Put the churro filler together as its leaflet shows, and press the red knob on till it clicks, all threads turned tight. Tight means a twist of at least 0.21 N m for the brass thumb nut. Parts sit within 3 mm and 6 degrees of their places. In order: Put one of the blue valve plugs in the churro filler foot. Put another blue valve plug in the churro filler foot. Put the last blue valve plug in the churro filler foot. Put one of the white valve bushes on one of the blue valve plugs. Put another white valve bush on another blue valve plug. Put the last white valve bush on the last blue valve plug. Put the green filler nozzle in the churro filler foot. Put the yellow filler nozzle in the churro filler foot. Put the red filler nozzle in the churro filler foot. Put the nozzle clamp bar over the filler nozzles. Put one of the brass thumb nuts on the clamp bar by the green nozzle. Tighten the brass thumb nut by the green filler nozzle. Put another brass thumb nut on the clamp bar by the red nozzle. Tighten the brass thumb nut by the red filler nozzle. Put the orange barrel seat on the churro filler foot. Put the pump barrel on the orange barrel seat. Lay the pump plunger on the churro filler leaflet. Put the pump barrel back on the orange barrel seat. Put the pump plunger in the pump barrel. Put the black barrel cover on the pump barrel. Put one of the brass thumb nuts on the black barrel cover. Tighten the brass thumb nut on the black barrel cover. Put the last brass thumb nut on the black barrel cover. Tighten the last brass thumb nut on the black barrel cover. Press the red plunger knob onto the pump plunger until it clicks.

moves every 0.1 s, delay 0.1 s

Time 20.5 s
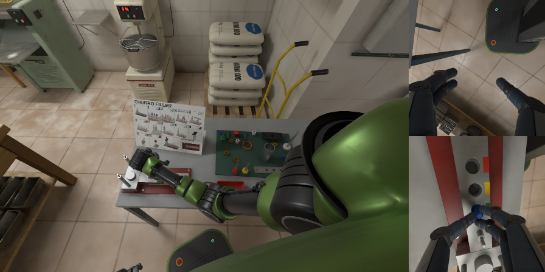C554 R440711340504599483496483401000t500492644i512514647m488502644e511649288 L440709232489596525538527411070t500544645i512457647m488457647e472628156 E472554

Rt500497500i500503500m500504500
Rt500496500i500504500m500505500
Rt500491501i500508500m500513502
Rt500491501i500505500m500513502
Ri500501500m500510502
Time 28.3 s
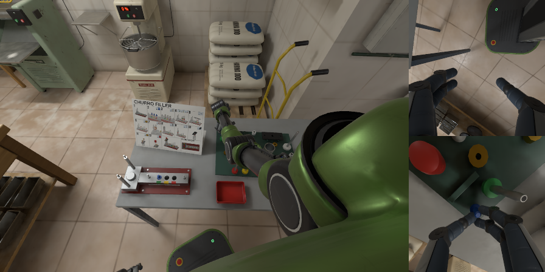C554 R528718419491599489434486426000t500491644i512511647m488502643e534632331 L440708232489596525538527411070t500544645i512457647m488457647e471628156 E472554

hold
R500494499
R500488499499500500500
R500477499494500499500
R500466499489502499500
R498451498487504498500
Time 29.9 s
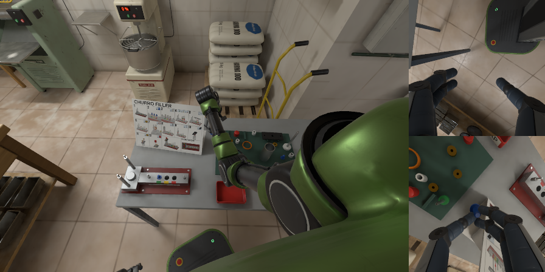C554 R510684391494597476430479432000t500490644i512511647m488502643e529643315 L440708232489596525538527411070t500544645i512457647m488457647e471628156 E472554

R447520434503480502500
R444520437503477503500
R442520439504475503500
R439521441503474504500
R438521444503474504500
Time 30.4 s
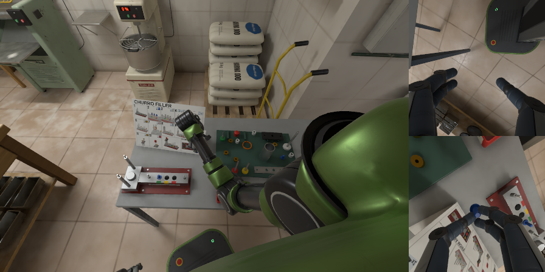C554 R488692367498598480453481414000t500490644i512511647m488502643e528651295 L440708232489596525538527411070t500544645i512457647m488457647e471628156 E472554

R436521447503475503500
R436520451502476503500
R439519456501479502500
R444518461500482502500
R452515467499486501500
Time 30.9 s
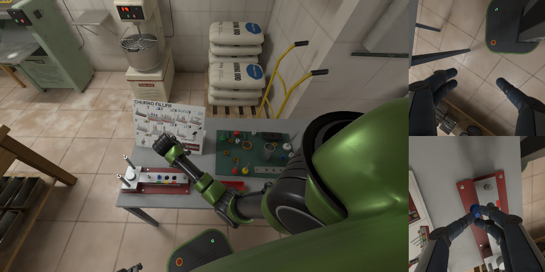C554 R464700348501598483483483403000t500490644i512511647m488502643e526653285 L440708232489596525538527411070t500544645i512457647m488457647e471628156 E472554

R460513473499489500500
R472512481499493499500
R482511487499495499500
R491508494
hold
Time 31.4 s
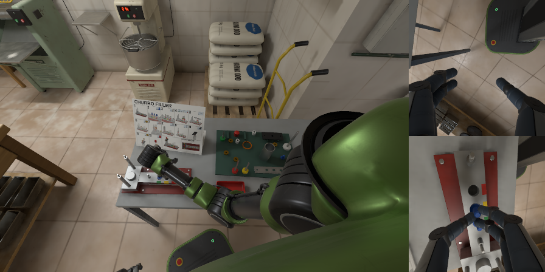C554 R450705339505598482496482402000t500490644i512511647m488502643e520652285 L440709232489596525538527411070t500544645i512457647m488457647e472628156 E472554

hold
R501500499
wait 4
R501500500
hold
hold
R501505500501500501500
R501509499503500501500
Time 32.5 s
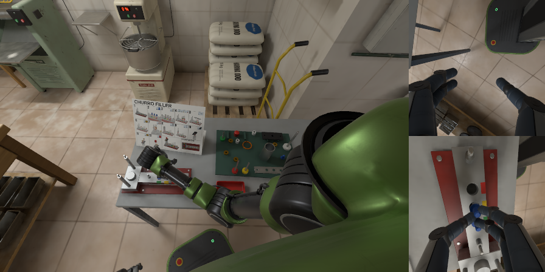C554 R450706339505598481496482402000t500490644i512511647m488502643e519652285 L440709232489596525538527411070t500544645i512457647m488457647e472628156 E472554

R501511499
R501510499
R500507499
R500505499
hold
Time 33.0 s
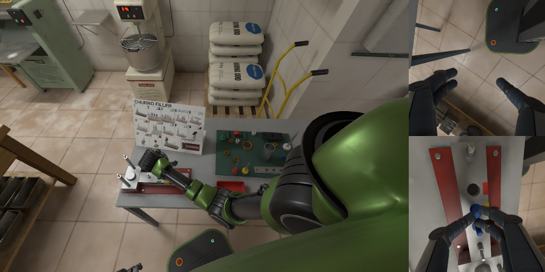C554 R450710339504599484496484401000t500490644i512511647m488502643e520652284 L440708232489596525538527411070t500544645i512457647m488457647e471628156 E472554

R501503500t500506498i500487494
R502502500
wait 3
R502500500t500504499i500490496
Rt500501500i500496499
Rt500499500i500501500m500501500
Rt500498500i500502500m500503500
Rt500497500i500503500m500504501
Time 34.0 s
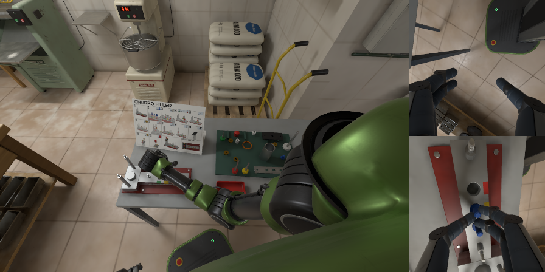C554 R450710339504599484496484401000t500489645i512512647m488502643e520652284 L440709232489596525538527411070t500544645i512457647m488457647e472628156 E472554

Rt500496500i500504500m500505501
Rt500490500i500507499m500513502
R500499499t500493500m500513502
Rm500511502
hold
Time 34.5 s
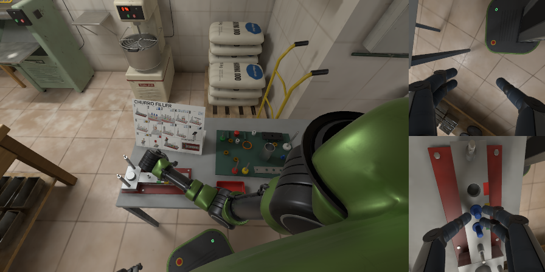C554 R450710339504599484496484401018t500480645i512518647m488513645e520652284 L440708232489596525538527411070t500544645i512457647m488457647e472628156 E472554

hold
Rm500502500
hold
Rm500501500
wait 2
R501494500
R502489500
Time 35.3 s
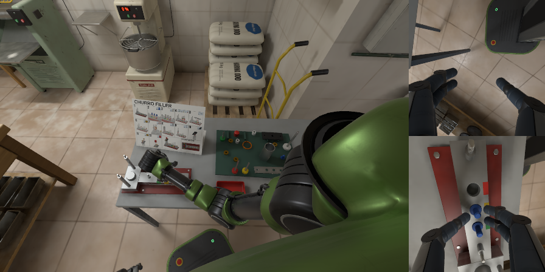C554 R450710339504599484496484401023t500480645i512520646m488520646e520652284 L440708232489596525538527411070t500544645i512457647m488457647e472628156 E472554

R506482501500501501500
R513477502500503501500
R530474506501507501500
R548473510501511501500
R564472513501516501500
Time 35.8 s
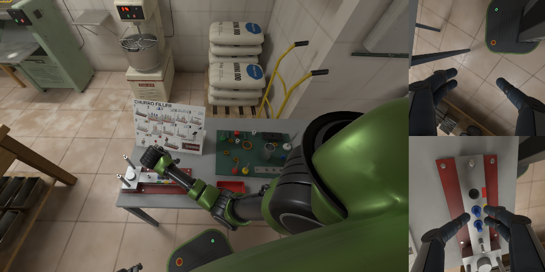C554 R455703340502599484492485401023t500480645i512520646m488520646e522653283 L440709232490596525538527411070t500544645i512457647m488457647e472628156 E472554

R573471515501519501500t500499500
R578470516501522501500t500502499i500497499m500498499
R579471516502523501500t500499500i500501500m500501500
R580472516502525501500t500503500i500498500m500498500
R580474516503526501500t500500501i500500501m500500501
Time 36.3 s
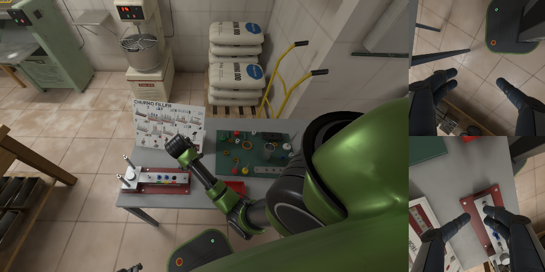C554 R483692346496599487467486407023t500480645i512519646m488519646e535656277 L440708232489596525538527411070t500544645i512457647m488457647e471628156 E472554

R581476516503527502500t500501500i500498500m500498500
R582478516504528502500t500499500i500500501m500501500
R582480516504528501500t500499500i500501500
R583482516504528501500i500501500m500501500
R583485516505527500500i500500499
